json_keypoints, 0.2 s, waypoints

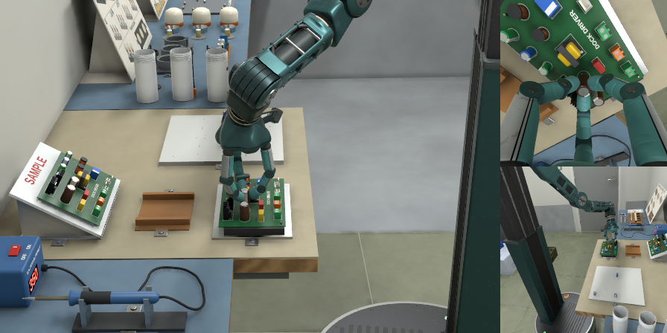R 358 323 52, 0 0 -100, -47 88 0, 13, tips 0 -15 152, 12 7 152, -13 7 152. Base. Camera 115 1656 749, 15 -89 -43, -99 -16 -2
{"arm": {"points": [358.0, 323.1, 171.7, 365.3, 308.5, 51.7, 349.8, 337.3, 51.7], "thumb": [0.0, -14.7, 151.5], "index": [12.5, 7.2, 151.9], "middle": [-12.9, 7.4, 152.0]}, "base": [0.0, 0.0, 0.000]}

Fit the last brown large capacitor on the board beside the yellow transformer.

{"arm": {"points": [358.0, 323.1, 168.3, 362.3, 314.1, 48.3, 352.8, 331.8, 48.3], "thumb": [0.0, -5.5, 147.3], "index": [1.5, -0.8, 145.7], "middle": [-0.8, -1.6, 144.9]}}
